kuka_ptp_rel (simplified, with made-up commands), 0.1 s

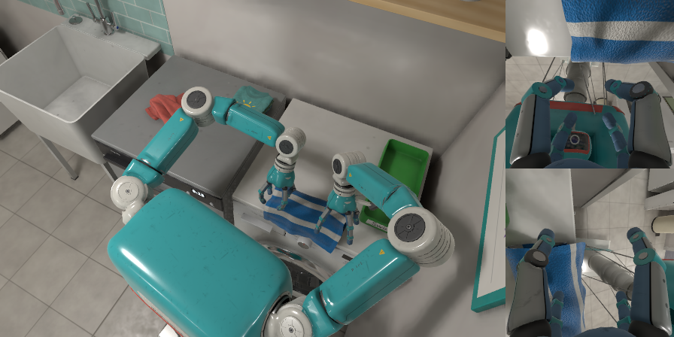R joints 133 52 -122 106 -44 84 90, 373 -222 955, -33 -25 -91, -79 61 12, 120, tips 0 -66 126, 68 0 125, 0 68 125, -67 0 126. L joints 109 29 -77 92 -52 86 49, 332 -21 959, -37 -6 -93, 77 -58 -26, 56, tips 0 35 123, 35 0 123, 0 -35 123, -35 0 123. Torso joints 330. Base. Camera -111 -249 1871, 45 32 -83, 59 -81 1

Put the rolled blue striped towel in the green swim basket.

R: PTP_REL {A1 0.08, A2 -0.16, A3 0.25, A4 0.11, A5 -0.19, A6 -0.78, A7 0.43}
R: GRIP(126.1)
L: PTP_REL {A1 0.35, A2 0.84, A3 -0.01, A4 1.28, A5 -0.41, A6 -0.18, A7 0.54}
L: GRIP(61.2)
